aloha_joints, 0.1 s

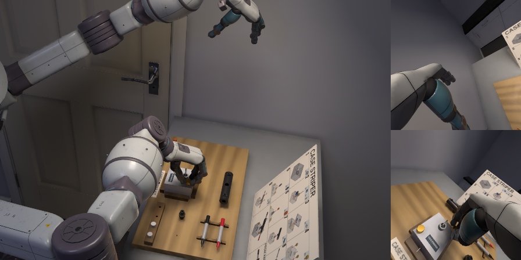R joints 142 39 -102 114 60 -75 82, 772 -58 105, 8 0 -100, 100 -2 8, 8, tips 21 42 153, 33 70 154, 9 70 155. L joints 149 12 -67 38 53 -105 9, 940 195 477, -16 34 -93, -99 -4 16, 119, tips 21 14 152, 30 -130 154, 6 -130 154. Torso joints 295. Base. Camera 548 -1090 1157, 17 76 -63, 98 -17 6
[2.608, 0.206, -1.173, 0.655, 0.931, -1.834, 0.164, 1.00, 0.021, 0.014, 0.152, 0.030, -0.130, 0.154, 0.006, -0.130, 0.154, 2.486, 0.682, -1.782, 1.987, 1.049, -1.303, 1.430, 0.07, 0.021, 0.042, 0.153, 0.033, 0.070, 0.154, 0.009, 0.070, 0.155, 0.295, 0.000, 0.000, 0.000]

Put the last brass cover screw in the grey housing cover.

[2.608, 0.206, -1.173, 0.655, 0.931, -1.834, 0.164, 1.00, 0.021, 0.013, 0.152, 0.030, -0.130, 0.154, 0.006, -0.130, 0.154, 2.476, 0.682, -1.784, 1.989, 1.038, -1.300, 1.436, 0.00, 0.021, 0.051, 0.150, 0.033, 0.068, 0.154, 0.009, 0.065, 0.153, 0.295, 0.000, 0.000, 0.000]
